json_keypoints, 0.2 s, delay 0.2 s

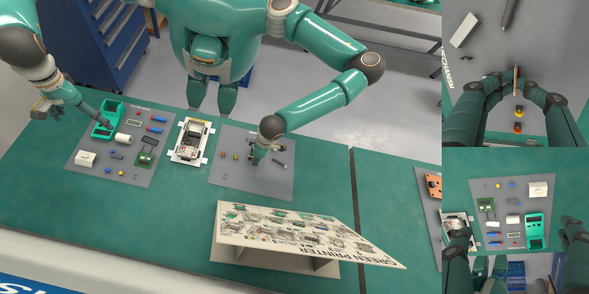R 553 -257 234, 0 0 -100, -1 -100 0, 126, tips 0 -75 146, 12 74 147, -12 74 147. L 443 267 27, -6 0 -100, 100 0 -6, 1, tips 0 9 146, 12 -9 147, -12 -9 147. Base. Camera 815 156 761, -46 -3 -89, -21 98 8
{"right": {"points": [552.9, -257.6, 354.4, 553.9, -184.3, 234.5, 552.2, -330.4, 234.3], "thumb": [0.0, -74.9, 145.6], "index": [11.5, 73.7, 146.7], "middle": [-11.5, 73.7, 146.7]}, "left": {"points": [450.7, 267.0, 147.1, 453.6, 266.9, 26.7, 432.6, 266.9, 28.0], "thumb": [0.0, 9.3, 146.5], "index": [11.5, -9.1, 147.3], "middle": [-11.5, -8.5, 147.4]}, "base": [0.0, 0.0, 0.000]}

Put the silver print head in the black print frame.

{"right": {"points": [553.0, -257.6, 354.0, 554.0, -184.4, 234.1, 552.3, -330.5, 233.9], "index": [11.5, 73.6, 146.8], "middle": [-11.5, 73.6, 146.8]}, "left": {"points": [450.6, 267.1, 154.9, 453.0, 266.9, 34.5, 433.0, 266.9, 35.8], "thumb": [0.0, 1.4, 142.6], "index": [11.5, -4.1, 144.3], "middle": [-11.5, -3.6, 144.4]}, "base": [-0.1, -0.1, 0.000]}
